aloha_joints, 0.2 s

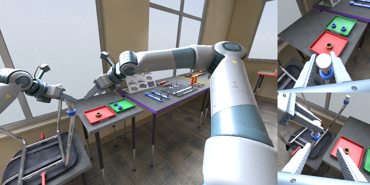R joints -27 123 44 121 -97 43 49, 649 -288 266, 75 25 -61, 31 -95 0, 70. L joints 85 -3 -51 67 -117 72 4, 778 -215 218, 43 -65 -62, -84 -55 0, 36. Torso joints 453. Base. Camera 121 -68 478, 66 -66 -36, -71 -71 0
[1.479, -0.045, -0.889, 1.176, -2.038, 1.249, 0.069, 0.28, -0.478, 2.149, 0.760, 2.109, -1.687, 0.744, 0.853, 0.54, 0.453, 0.000, 0.000, 0.000]

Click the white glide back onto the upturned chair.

[1.473, -0.045, -0.890, 1.178, -2.042, 1.247, 0.070, 0.00, -0.479, 2.150, 0.760, 2.109, -1.688, 0.744, 0.854, 0.54, 0.453, 0.000, 0.000, 0.000]
